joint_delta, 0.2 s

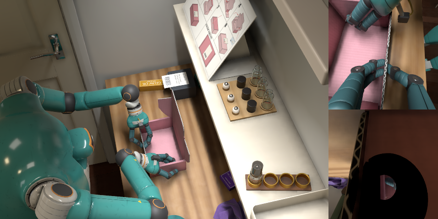R joints 62 27 -87 105 5 -96 20, 465 -58 27, 77 -16 -62, 21 98 0, 9, tips 0 -15 145, 12 11 146, -12 11 145. L joints 30 26 -19 103 61 -95 32, 396 95 38, -5 -51 -86, -99 13 -2, 0, tips 0 11 143, 12 -2 145, -12 -4 144. Torso joints 481. Base. Camera 140 -930 1595, 21 58 -79, 91 -40 -6

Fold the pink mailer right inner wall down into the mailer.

R496491478483461494515503t500499500i500502500m500502500 L499499495492491505495500t500479489i500516492m500515494 T498 B500500500
